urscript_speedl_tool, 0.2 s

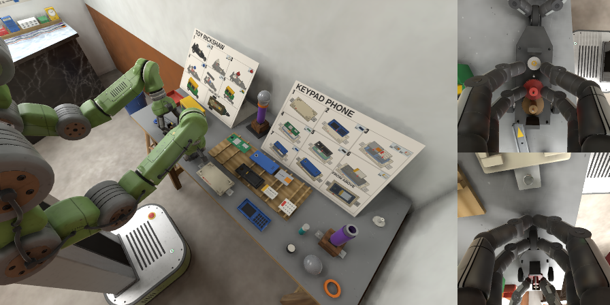R -160 696 506, -19 95 25, -80 0 -61, 0, tips 18 -7 146, 18 6 146, -18 11 146, -18 -13 147. L -237 668 605, 26 90 -33, -78 0 -62, 17, tips 18 15 147, 18 -18 147, -18 -17 147, -18 17 147. Base. Camera 721, -1 81 59, 100 1 0

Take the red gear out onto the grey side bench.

speedl(in_tool([0.000, 0.000, 0.000, 0.00, 0.00, 0.00]), a=5) # right
rq_move(255) # right
set_thumb([0.000, 0.000, 0.000]) # right
set_index([0.000, 0.000, 0.000]) # right
set_middle([0.000, 0.000, 0.000]) # right
set_ring([0.000, 0.000, 0.000]) # right
speedl(in_tool([0.000, 0.000, 0.000, 0.00, 0.00, 0.00]), a=5) # left
rq_move(243) # left
set_thumb([0.000, -0.019, 0.000]) # left
set_index([0.000, 0.012, 0.001]) # left
set_middle([0.000, 0.004, 0.000]) # left
set_ring([0.000, -0.004, 0.000]) # left
set_base([0.000, 0.000, 0.00])
